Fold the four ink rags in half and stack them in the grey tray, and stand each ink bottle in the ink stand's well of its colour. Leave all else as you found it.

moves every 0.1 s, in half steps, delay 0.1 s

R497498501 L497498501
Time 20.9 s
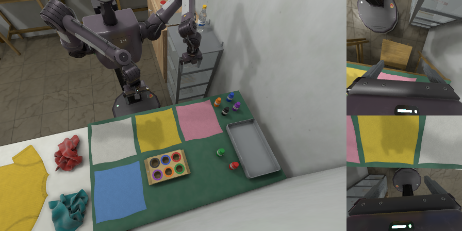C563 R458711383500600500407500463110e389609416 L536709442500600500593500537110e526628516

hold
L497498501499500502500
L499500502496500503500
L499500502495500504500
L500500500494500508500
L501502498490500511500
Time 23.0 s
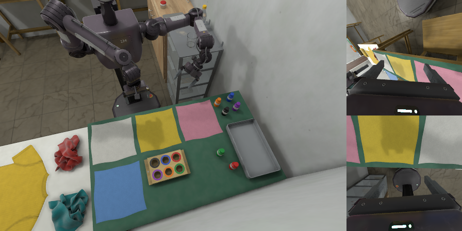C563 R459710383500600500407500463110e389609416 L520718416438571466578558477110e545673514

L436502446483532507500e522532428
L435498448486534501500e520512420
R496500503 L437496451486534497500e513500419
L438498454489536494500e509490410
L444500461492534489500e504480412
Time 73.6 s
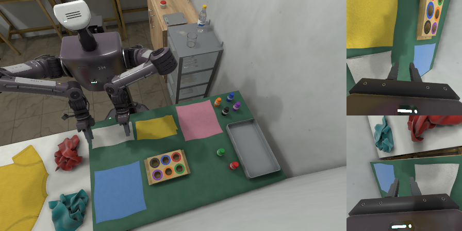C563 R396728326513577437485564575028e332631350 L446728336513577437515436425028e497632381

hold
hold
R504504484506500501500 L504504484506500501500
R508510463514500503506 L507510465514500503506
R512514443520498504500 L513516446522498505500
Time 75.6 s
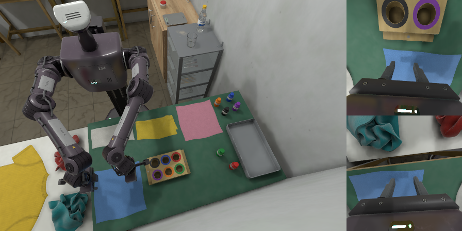C563 R409741273500600500477500597050e369655339 L457741285500600500523501403050e471653360

hold
hold
hold
R498500504
R495500504 L500500504
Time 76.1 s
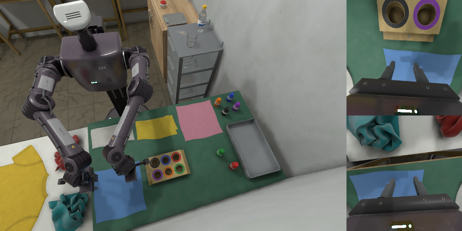C563 R409741273500600500476500597050e369655339 L457741285500600500523500403050e471653360

hold
R497500505
hold
hold
R500506504 L503506506
R503514506 L506514505
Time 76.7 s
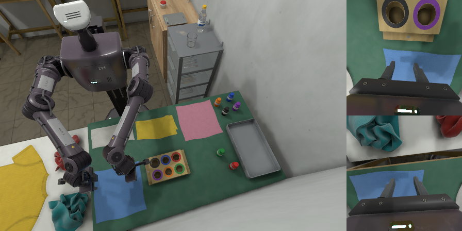C563 R408741273500600500477500597050e369656339 L457741285500600500523500403050e471653360

R506524505 L508524506e502534492
R508530506 L510530507
R505526507 L508526506
R500514504 L502514505
R497510505 L499508506
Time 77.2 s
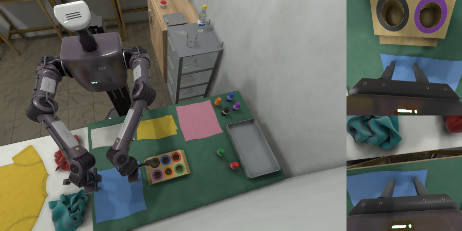C563 R410748274500600500476500597050e370659338 L459748286500600500523500403050e474658359

R497508505 L499508506
R497506505 L500508504
R497506505 L500506504
R495504509 L500504509
R495504513 L498504512
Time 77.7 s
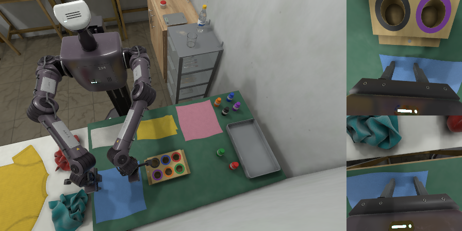C563 R410749274500600500476500597050e370660338 L459749286500600500523500403050e474659359

R493504521502500501503 L496504520500500500503
R491504529502500501503 L493504530501500498503
R491504534500500500500 L493504535503500499503
R492504532 L492504532
R491504529 L493504530500498500497
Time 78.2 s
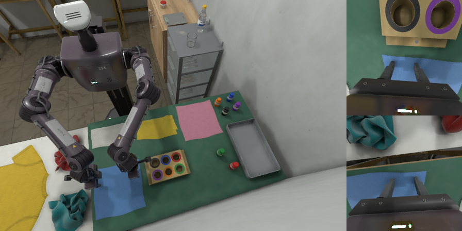C563 R409749279500600499476501597052e363656337 L458749291500600500523500403053e480657361

R491504529 L493504530
R492504532 L493504530
R492504532 L493504530502502501503
R491504529 L493504530
R491504529 L493504530
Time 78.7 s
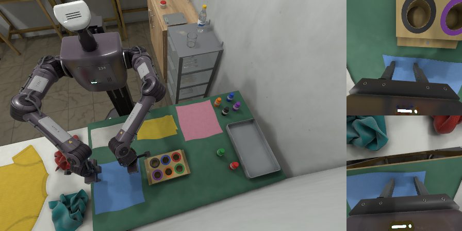C563 R407749286500600499477501597052e356654337 L456749297500600499523500403049e486655363

R491504529 L493504530
R493504530 L493504530
R493504526 L495504527
R494504520 L496504520
R495500513 L498500512
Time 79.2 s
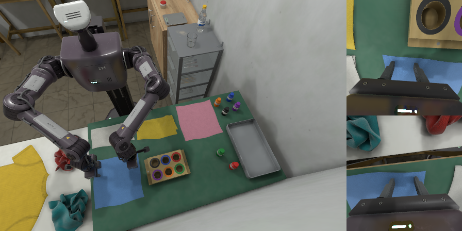C563 R406749291500600499477501597052e352652337 L455749303500600499523500403052e489654365

R498496508 L498496508
R497490505500500500497 L499490506
R499482502 L499484502
R500480496 L500480496
R502482488 L502480488
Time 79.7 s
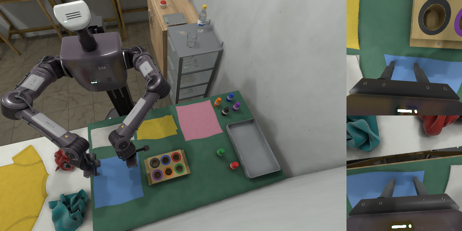C563 R406746291500600500476500597050e351651337 L455746303500600500523500403052e489653366

R505486473 L506486471e466496487
R508490459 L508490459
R508492455 L508490455
R507492456500500500503 L509492457
R506492467 L509492466
